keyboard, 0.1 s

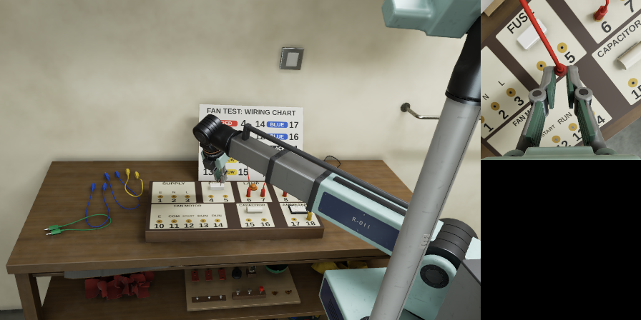R 0 736 1195, 20 91 35, 87 0 -50, 12. Base. Camera 884, 4 49 87, 100 -9 0

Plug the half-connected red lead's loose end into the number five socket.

> d4 f10 w5 i2 l1 x12
